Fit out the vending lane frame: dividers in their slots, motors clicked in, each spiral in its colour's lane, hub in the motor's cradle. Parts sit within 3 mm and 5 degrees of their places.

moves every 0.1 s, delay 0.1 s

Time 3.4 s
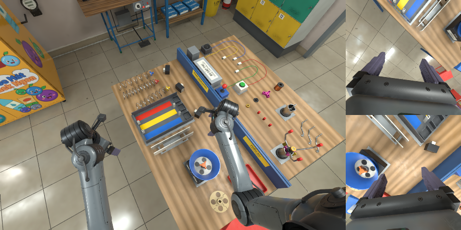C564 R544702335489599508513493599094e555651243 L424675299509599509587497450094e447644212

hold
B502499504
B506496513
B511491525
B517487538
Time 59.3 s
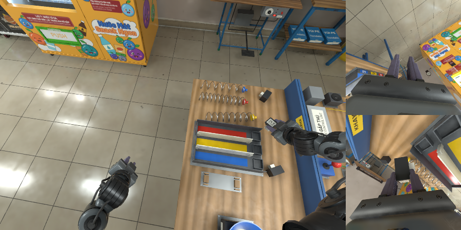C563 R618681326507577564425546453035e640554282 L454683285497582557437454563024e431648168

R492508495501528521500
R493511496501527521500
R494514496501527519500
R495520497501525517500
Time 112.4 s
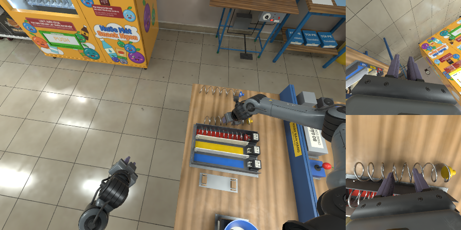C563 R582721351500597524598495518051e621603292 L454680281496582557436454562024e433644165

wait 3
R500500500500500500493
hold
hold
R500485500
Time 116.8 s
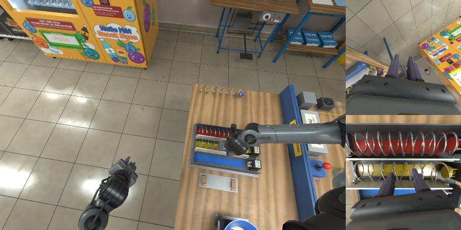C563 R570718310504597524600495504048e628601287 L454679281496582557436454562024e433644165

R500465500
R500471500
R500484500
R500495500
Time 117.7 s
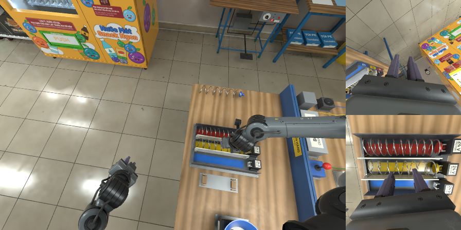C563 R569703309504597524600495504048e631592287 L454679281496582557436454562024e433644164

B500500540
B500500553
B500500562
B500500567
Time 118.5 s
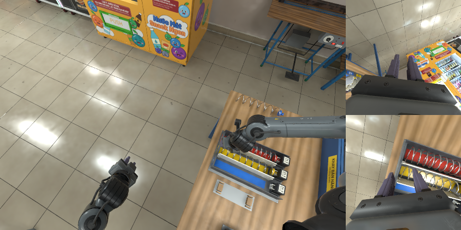C564 R567704312504597524600495504048e629594290 L452681283495582557436454561024e432645166

B500500523
hold
hold
hold
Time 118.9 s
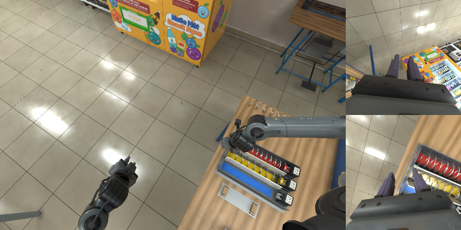C563 R569706312504597524600495503048e631595290 L454682285496582557437454562024e432647168

hold
hold
R508489504500502500512
R519478509501504499500
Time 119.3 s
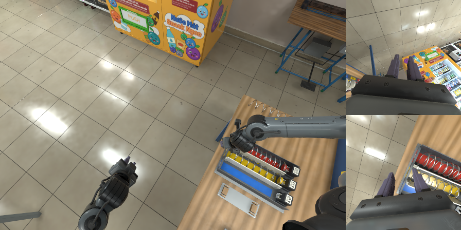C563 R569706312504597524600495503048e631595290 L454682285496582557437454562024e432647168

R533477519501505499500
R543483526501505499500
R549489529501505499500
R550494531501505500500
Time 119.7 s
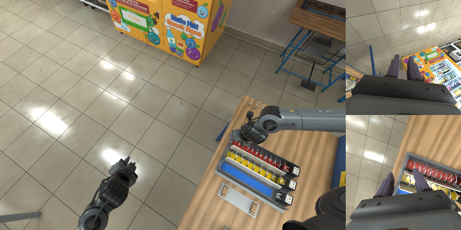C563 R582697320507597525600494496059e637583288 L454682285496582557437454562024e432647168

R550497531501505500500
R550499531501505499500
R550502531501505499500
R549504531501504499500
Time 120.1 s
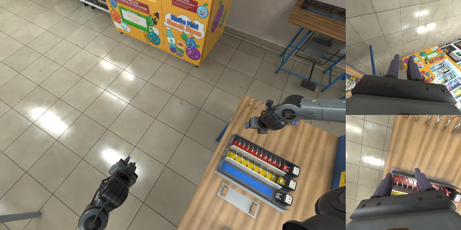C563 R605695333510596526599493488060e640573285 L454682285496582557437454562024e432647168

R549505531501504499500
R549507532502505500500
R548510532502505500500
R547513531501505499500
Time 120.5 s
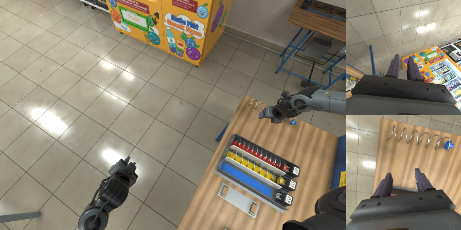C563 R624697346512596526598492482060e640574285 L454682285496582557437454562024e432647168

R545518530501505499500
R541522528502505499500
R530522521502504499500
R517520514501503499500
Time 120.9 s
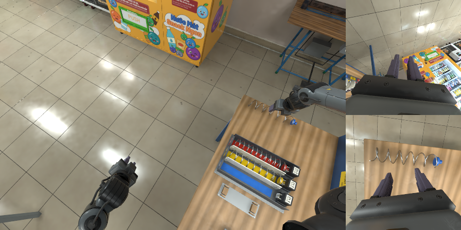C563 R647705361515595527596492474060e635586289 L454682285496582557437454562024e432647168

R507513507
hold
hold
hold
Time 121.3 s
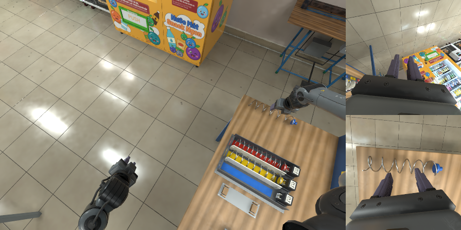C563 R651711365516595527595492471060e631594291 L454682285496582557437454562024e432647168

R500504499502500499500
R501510499503501499500
R502518501
R503523506
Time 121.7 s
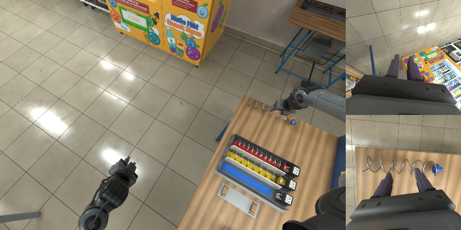C563 R652713364517594529595492470060e631595290 L454682285496582557437454562024e432647168

R504524508
R504520507500500499500
R502511504
hold
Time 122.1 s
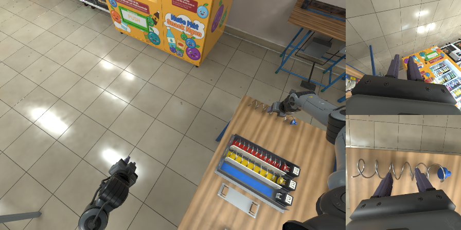C563 R653722367517594529595492470060e621607294 L454682285496582557437454562024e432647168

hold
R500500499500500500480
hold
R500500500
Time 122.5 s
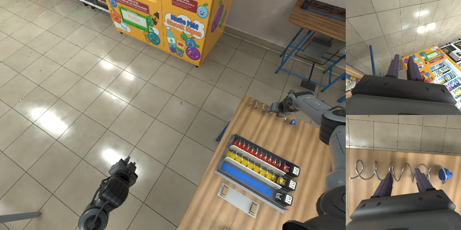C563 R653723367518594529595491470060e620608294 L454682285496582557437454562024e432647168

hold
hold
hold
hold
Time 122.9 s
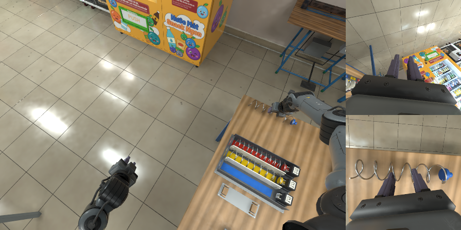C563 R653723367518594529595491470046e620608294 L454682285496582557437454562024e432647168

R500500500500500500493
R500500500500500500504
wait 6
R500485500
R500469499
R501457498
R496456492
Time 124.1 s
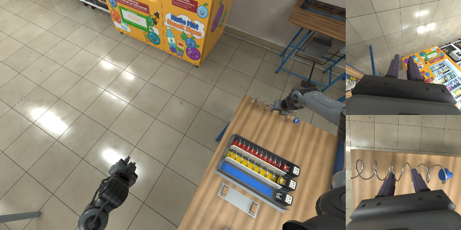C563 R653715367518594530595491470046e626601292 L454682285496582557437454562024e432647168

R486464476
R478474460
R473484451
R471489448
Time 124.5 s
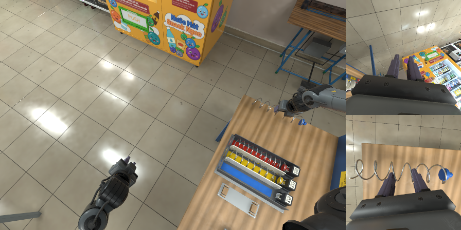C563 R646700354518594530595491470046e638580286 L454682285496582557437454562024e432647168

R470492448
R470495447
R470497447e503483494
R471498448e503489494
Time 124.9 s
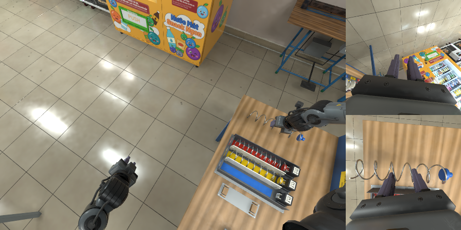C563 R633697331518594530595491470046e641565283 L454682285496582557437454562024e432647168

R471498448
R471500447
R470502447
R470503448
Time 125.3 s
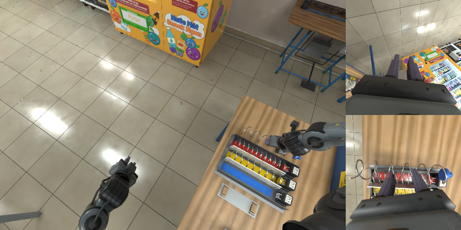C563 R620697308518594530595491470046e642562281 L454683285496582557437454562024e432647168

R470505448
R471506448
R471509448
R472514450
